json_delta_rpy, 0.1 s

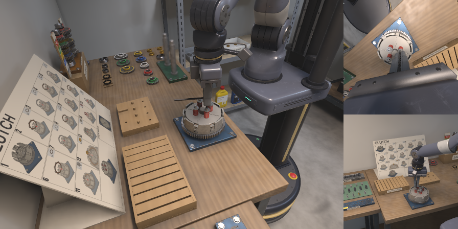R 418 209 1012, 0 1 -100, 32 95 1, 4. Base. Camera 635 631 1344, -20 -75 -63, -95 31 -8

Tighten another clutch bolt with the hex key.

{"arm": {"position": {"x": 0.2, "y": -0.2, "z": -2.8}, "rotation": {"roll": -0.1, "pitch": 0.2, "yaw": 0.6}, "grip": 0.00}}
